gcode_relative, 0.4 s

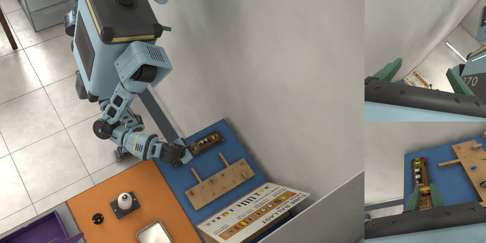R 203 -521 879, 77 12 -63, 16 -99 1, 24. L 253 94 1030, 45 -75 49, -83 -14 54, 110. Base. Camera -294 -1039 2464, 28 38 -88, 92 -38 13

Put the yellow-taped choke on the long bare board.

T1 G91 G1 X-15.8 Y12.0 Z-23.0 A0.0 B0.0 C0.0 S0.0
